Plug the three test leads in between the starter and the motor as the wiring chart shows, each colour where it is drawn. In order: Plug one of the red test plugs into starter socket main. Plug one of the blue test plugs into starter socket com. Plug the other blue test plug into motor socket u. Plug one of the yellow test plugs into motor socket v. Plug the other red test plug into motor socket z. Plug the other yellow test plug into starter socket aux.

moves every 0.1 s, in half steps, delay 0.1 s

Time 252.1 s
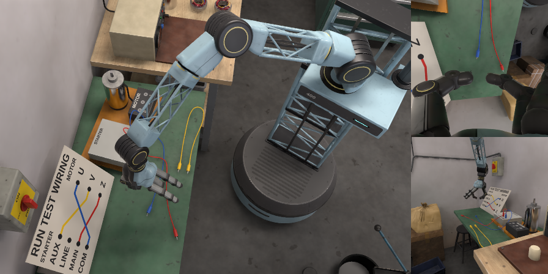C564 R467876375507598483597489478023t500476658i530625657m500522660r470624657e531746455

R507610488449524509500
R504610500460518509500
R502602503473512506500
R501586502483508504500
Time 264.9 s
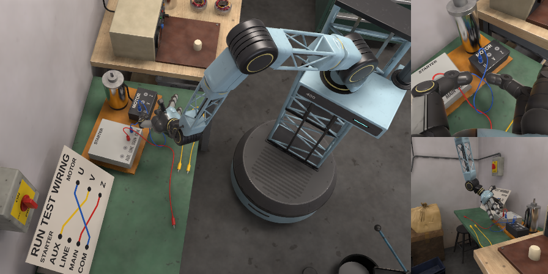C564 R469878456450565558583517552024t500475658i530623659m500522660r470625657e547728431

R550492430440518484500e523436588
R550496430440520481500e514452596
R551498434442520480500e505466601
R544498439447520480500
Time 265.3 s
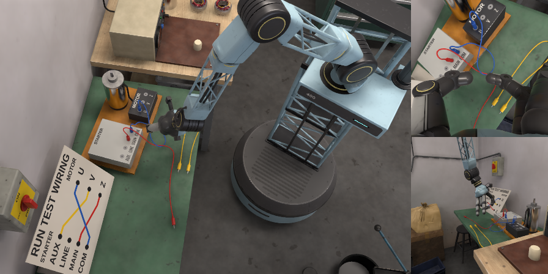C564 R481877441464588531591526532023t500476658i530623659m500522660r470625657e552714447

R540502444450518482500
R538512447452518481500
R537522450454516480500
R533528455455516479500e466548617
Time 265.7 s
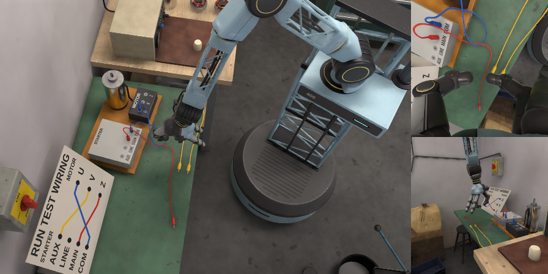C564 R490878428478598503597521510023t500476658i530623659m500522660r470625657e551712466

R527540464458516479500e463564612
R521550470460516478500e459582617
R516554478461514480500e459602629
R509554487465514482500e465612631
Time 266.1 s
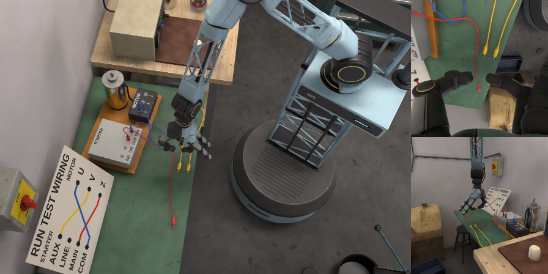C564 R497886419492597477600507494023t500476658i530623659m500522660r470625657e544723486

R504554495470512483500e473620629
R504556495473510484500
R501564497475510487500
R500576500479508490500
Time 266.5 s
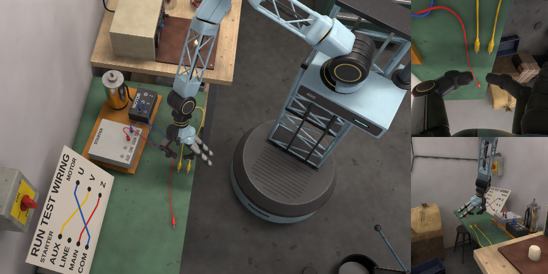C564 R498897417501591458599492485023t500476658i530623659m500522660r470625657e538746510

R500574500486504493500
R501562502
R502536499
R502514499
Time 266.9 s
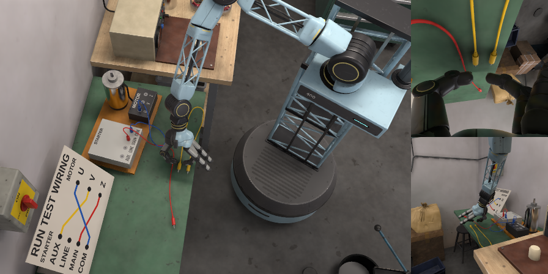C564 R498911417505586449597485483023t500476658i530623659m500522660r470625657e535768521

hold
hold
R497508507500502500500
R494518513
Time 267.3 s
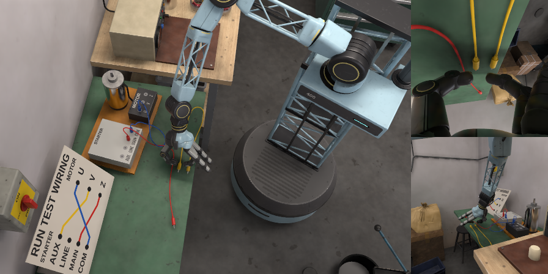C564 R499913417504586449597485483023t500476658i530623659m500522660r470625657e535769521

R494524513
R499524506
R500520500
R500514500
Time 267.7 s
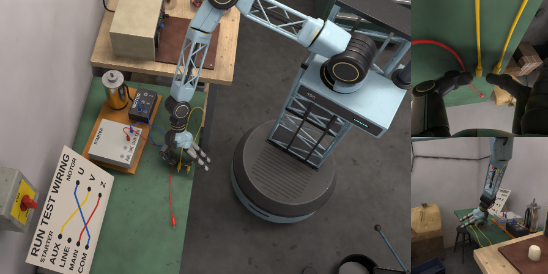C564 R498918419504586448597485482023t500476658i530623659m500522660r470625657e535773522

R500508500
hold
hold
Rt500501501m500498500
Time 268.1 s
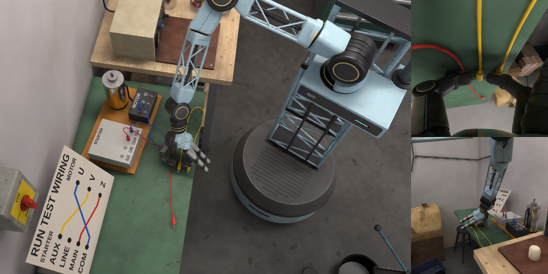C564 R497919419504586449597485482023t500476657i530623659m500522660r470625657e534775522

Rt500504500m500495500
Rm500495500
Rt500504500m500495500
Rt500504500m500495500
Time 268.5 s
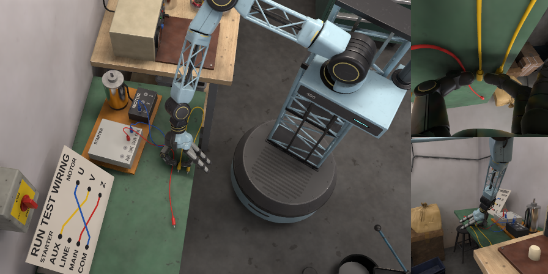C564 R497919419504586449597485482016t500479658i530623659m500518660r470625657e534774522

Rm500495500
Rt500504500m500495500
Rt500504500m500498500
Rt500504500m500501500
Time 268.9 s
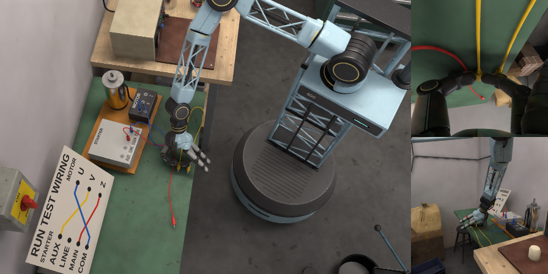C564 R498919419504586449597485482007t500482658i530623659m500512660r470625657e534775522

Rt500501499m500496498r500499501
Rt500506496i500499501m500487493r500495504
Rt500510493i500495504m500480488r500493506
Rt500512493i500491507m500478487r500493506
Ri500491507r500492506
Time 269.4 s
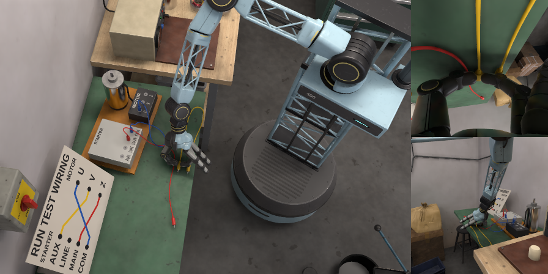C564 R498919419504586449597485482006t500483658i530621660m500512660r470621660e534775522

Rt500513492i500492506r500492506
Ri500492505m500478486r500492506
Ri500493505r500492505
Ri500494504r500492505
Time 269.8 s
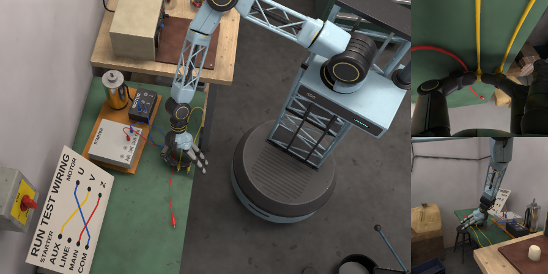C564 R498919419504586449597485482006t500483658i530610669m500512661r470612667e534774522

Ri500495503r500494504
Ri500499500r500493504
Ri500499500r500496502
Ri500498501r500498501
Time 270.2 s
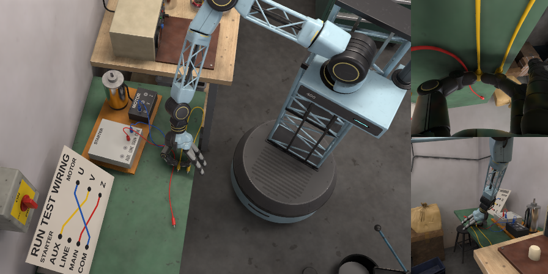C564 R498919419504586449597485482006t500483658i530604673m500512661r470603673e534774522

Ri500495502r500498501
hold
Ri500496502
Ri500495502
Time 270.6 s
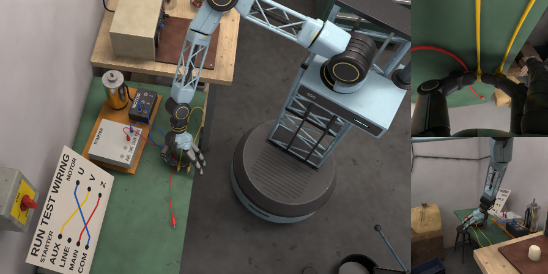C564 R498919419504586449597485482006t500483658i530599674m500512661r470599675e534774522

hold
hold
Re503508508
Re508522523
Re509526525
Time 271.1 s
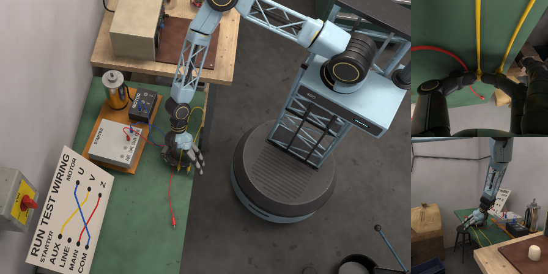C564 R498919419504586449597485482006t500483658i530595676m500512661r470599675e535775522

Rt500512493m500480488r500499500e510528527
Rt500511493i500499500m500481489e511532528
Rt500512493m500480488r500498500e513536532
Rt500511494m500482490r500497501e515542535
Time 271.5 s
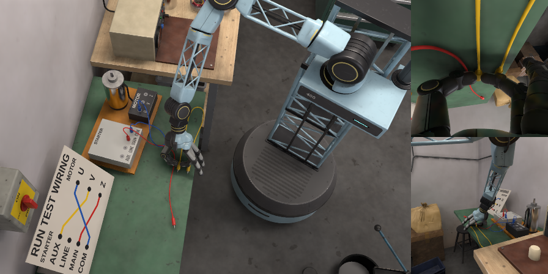C564 R498919419504586449597485482006t500483658i530594676m500512661r470598675e537781528

R502502499t500512493m500480488r500497501e516542532
Rt500513492i500501500m500478486e517546534
R502498499t500510494i500500501m500483490r500498501e519546533
R499478498t500511494m500482489e513516525
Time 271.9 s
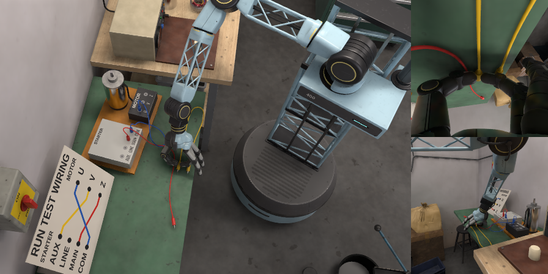C564 R498919419504586449597485482006t500483658i530594676m500512661r470595676e540789535

R500454500499504498500t500510494m500483490e512476516
R498420501498516497500t500509495i500499500m500486492e509430511
R504412502498530489500t500508496m500487493e513410509
R500412504497544485500t500509495i500501499m500485491e512394497
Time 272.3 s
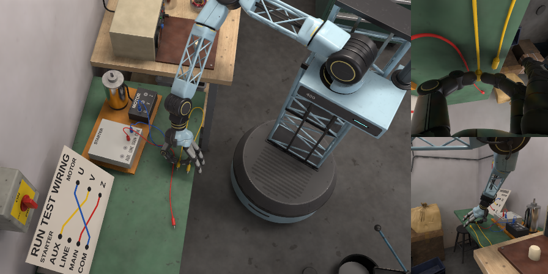C564 R498911419502585448596484477006t500483659i530593677m500512661r470594677e542786538

R503436508496554479500t500511494m500483490
R502444511493560478500t500512493m500481488r500501500
R504454517491560479500t500513492m500479487
R506460520491558479500t500514491m500477485
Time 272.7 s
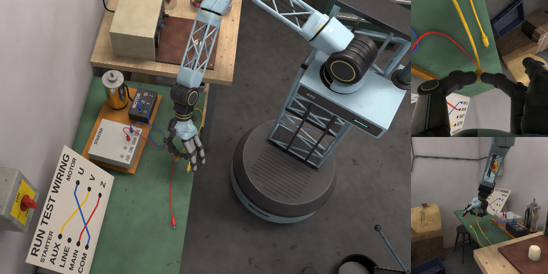C564 R498895421493584446578471444006t500483659i530594676m500512661r470594677e545763536

R505464523491558479500
R505468530490558480500
R505476534490556480500
R505484542487556480500
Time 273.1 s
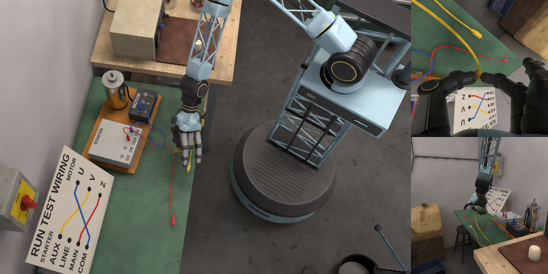C564 R499887425482582446542457420006t500483659i530594676m500512661r470595677e548741527

R505490542485558481500
R506496543486558483500
R504500543485556484500e508470483
R498502544482556483500e509486499
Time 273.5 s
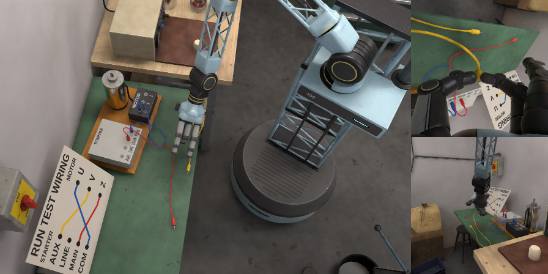C564 R499885434471580448499445416006t500483659i530594676m500512661r470595677e552731523

R493500545482558483500e510496512
R489500543480558484500e510502520
R487500539479556485500e509508521
R483502540478556488500e509514530
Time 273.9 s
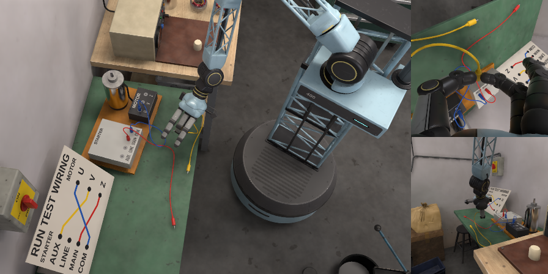C564 R498885444459577452459437434006t500483659i530594676m500512661r470595677e554730525

R480500539476556489500
R478500536474556488500
R477500534474556488500
R474502533473556491500
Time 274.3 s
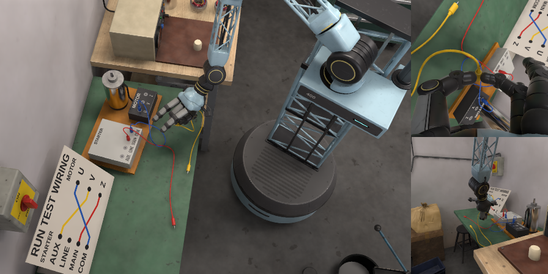C564 R493885452447574458432434469006t500483659i530594676m500512661r470595677e556734533

R473502532470554493500
R470502531468554494500
R470500531469554496500e512554552
R469500529467552497500e507548536
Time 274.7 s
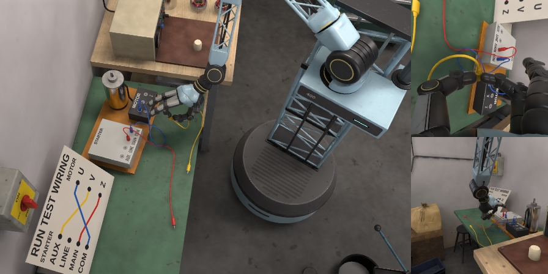C564 R487885459437569466424437514006t500483659i530594676m500512661r470595677e558741542

R469500529467552500500e494532513
R468502528465552501500e483520492
R468502528463552502500e478512481
R466502529463550505500e481522489
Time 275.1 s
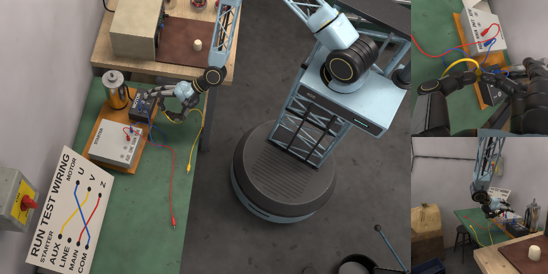C564 R480885466426563476436448557006t500483659i530594676m500512661r470595677e558748545

R466500529461548506500e483528492
R466502529460548509500e482534497
R465502530459548510500e484538501
R461504535460546511500e484540501
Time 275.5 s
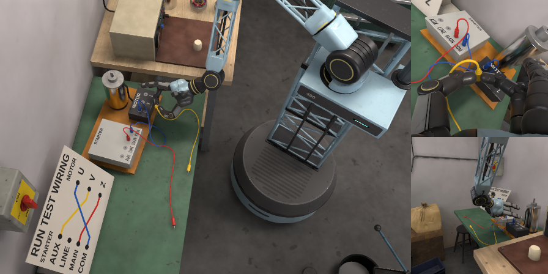C564 R472885472418555487465468588006t500483659i530594676m500512661r470595677e554753544

R455504541461542513500e485538498
R448510545467534512500e486536497
R446516546476526511500e494542509
R458526539485514507500e497546514
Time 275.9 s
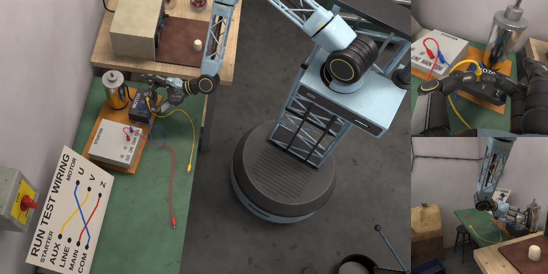C564 R462886481412547498495494600006t500483659i530594676m500512661r470595677e552761544

R474530526e498540511
R489522512e498524504
Rt500513492m500479487r500499500e500510500
Rt500510494i500498501m500484491r500498500
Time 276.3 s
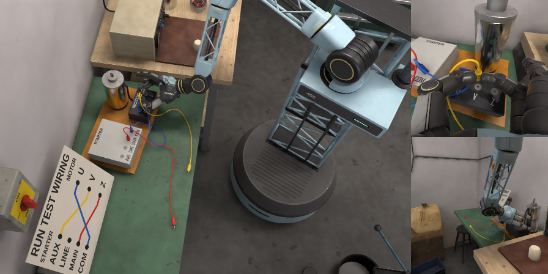C564 R456891487410544501501500600006t500483659i530594676m500512661r470595677e551768547

R502498499t500508495m500488493
Ri500499500
R500500500500502500500i500501500r500501500
R502502499
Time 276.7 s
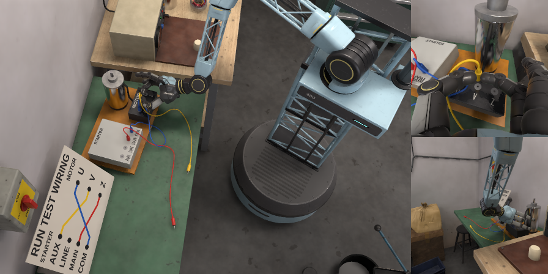C564 R456891487410544501501500600006t500483659i530593677m500512661r470593677e551768546

R503504498
R504506500502500499500
R506508501
R506508501
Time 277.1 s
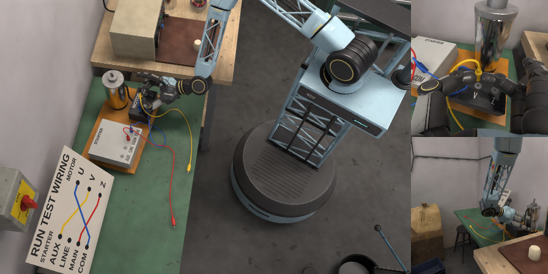C564 R456892487410544502502500600006t500483659i530594677m500512661r470594677e551769546

R506508501
R504508500502498499500
R502508499
R500506500
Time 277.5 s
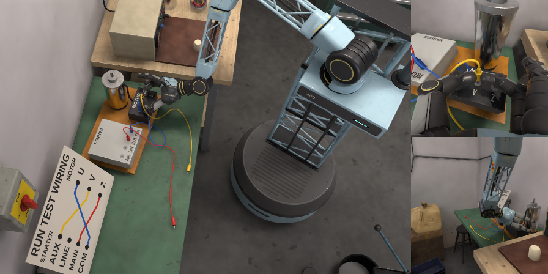C564 R457894487410545502501499600006t500483659i530594677m500512661r470594677e551770546

R500506500
R500504500
R500506500
hold
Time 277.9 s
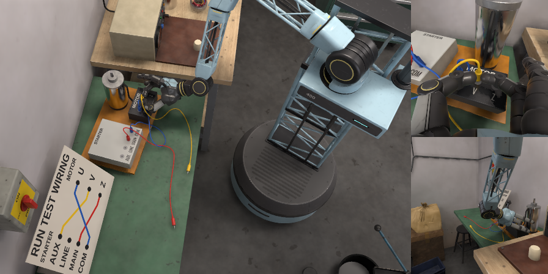C564 R457895487411545502501499600006t500483659i530594677m500512661r470594677e550771546

hold
Rt500509495m500486492r500501500
Rt500510494m500484490
Rt500512493m500482489
R500506500t500514492m500479487
R500512500t500515491m500477485
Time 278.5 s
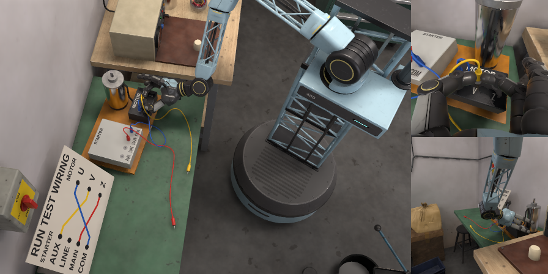C564 R457896487411545501501499600006t500483659i530594677m500512661r470595677e550771546

R500516500
R500514500
R502514499
R500516500499500498500
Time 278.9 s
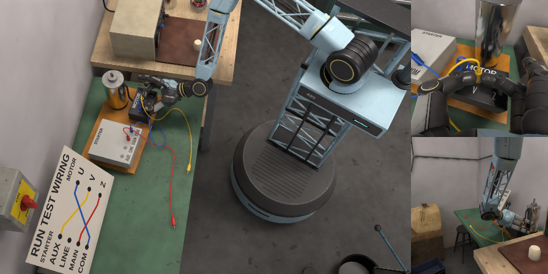C564 R457897487410544501501499600006t500483659i530594677m500512661r470595677e550773546

R500514500
hold
hold
R500510500
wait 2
Rt500513492i500503498m500480487r500503498
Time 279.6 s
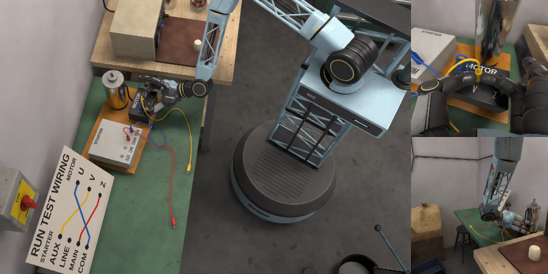C564 R457899487410544501501499600006t500483659i530594677m500512661r470595677e550774546

R500508500t500505496i500515492m500491493r500514492
R500506500t500497498i500524486m500505497r500522487
Rt500493500i500521486m500510499r500516490
R500500500t500493500i500514489m500511500r500516489
R504494500r500511491
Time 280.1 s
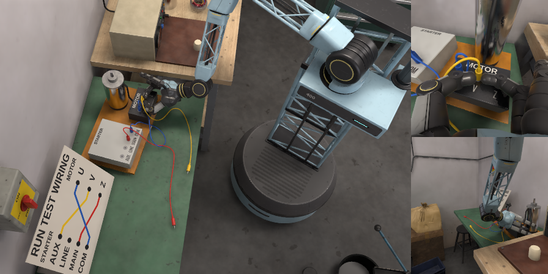C564 R457900487411545501501499600011t500481658i530617664m500515659r470614666e550774546

R521482496t500498500m500503500
R542468487
R556458462499504498500m500499500
R562456434495508496500
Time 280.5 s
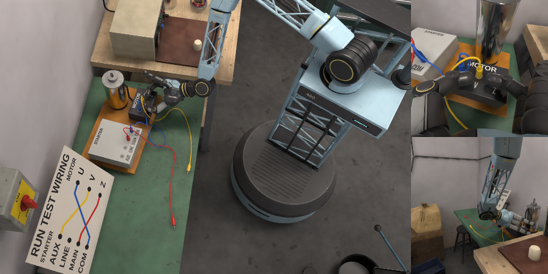C564 R462896486411545501501499600023t500476658i530617664m500522660r470624657e551771547

R551466405489516490500e471484459
R539478390483524485500e457502440
R527490378479532478500e448512426
R522498374476536473500e449518424
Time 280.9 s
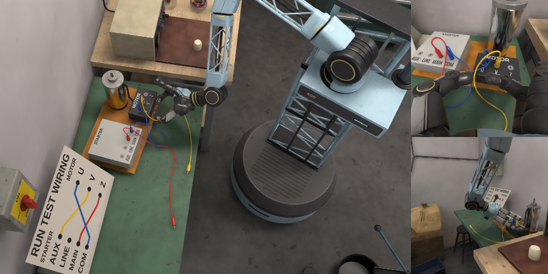C564 R473888469414551507512506599022t500476658i530617664m500522660r470624657e546766539

R519498374472536471500e454520428
R517496375469536470500e460522433
R518496377468536466500e466526443
R518498377467534464500e470534450
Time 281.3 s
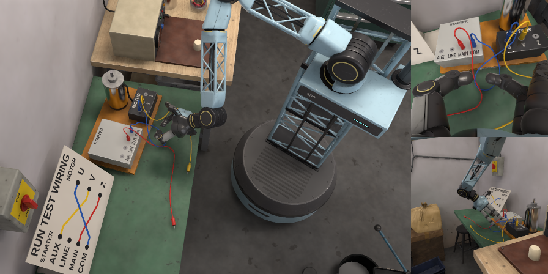C564 R477888443429569515539521590022t500476658i530617664m500521660r470624657e536771524

R517496378465532463500e476536459
R517498378464532462500e478544462
R516498380462532460500e481552467
R515498383461530458500e484558472
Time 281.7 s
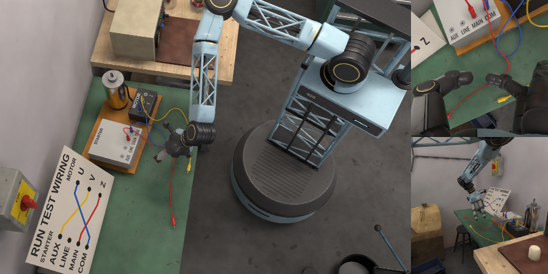C564 R482888417454588510566526570022t500476658i530617664m500521660r470624657e531779514

R515498386461528458500e486566471
R514498389461528458500e489574476
R514500389461528458500e492586472
R514504392460526457500
